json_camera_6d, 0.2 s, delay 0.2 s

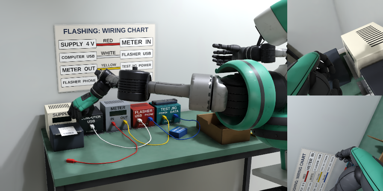R 296 -187 1347, -95 -18 25, 22 16 96, 96, tips 15 -12 123, 21 106 124, 4 106 125, -13 107 122, -28 104 102. L -262 99 1365, -13 85 51, 92 -9 38, 6, tips 17 -32 106, 18 -63 108, 6 -44 74, -10 -39 65, -21 -39 59. Base. Camera 527, 0 -97 -25
{"right": {"position": [0.296, -0.187, 1.347], "rotation": [0.208, -0.972, 0.110, 0.223, 0.157, 0.962], "gripper": 0.096, "thumb": [0.015, -0.012, 0.123], "index": [0.021, 0.106, 0.124], "middle": [0.004, 0.106, 0.125], "ring": [-0.013, 0.107, 0.122], "little": [-0.028, 0.104, 0.102]}, "left": {"position": [-0.262, 0.099, 1.365], "rotation": [-0.369, -0.516, 0.773, 0.920, -0.086, 0.382], "gripper": 0.006, "thumb": [0.017, -0.032, 0.106], "index": [0.018, -0.063, 0.108], "middle": [0.006, -0.044, 0.074], "ring": [-0.010, -0.039, 0.065], "little": [-0.021, -0.039, 0.059]}, "base": [0.000, 0.000, 0.000]}

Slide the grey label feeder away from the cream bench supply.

{"right": {"position": [0.296, -0.187, 1.347], "rotation": [0.207, -0.972, 0.109, 0.224, 0.156, 0.962], "gripper": 0.096, "thumb": [0.015, -0.012, 0.123], "index": [0.021, 0.106, 0.124], "middle": [0.004, 0.106, 0.125], "ring": [-0.013, 0.107, 0.122], "little": [-0.028, 0.104, 0.102]}, "left": {"position": [-0.310, 0.094, 1.326], "rotation": [-0.367, -0.465, 0.806, 0.926, -0.096, 0.366], "gripper": 0.007, "thumb": [0.018, -0.032, 0.106], "index": [0.018, -0.062, 0.107], "middle": [0.006, -0.044, 0.074], "ring": [-0.010, -0.040, 0.065], "little": [-0.021, -0.039, 0.060]}, "base": [0.000, 0.000, 0.000]}
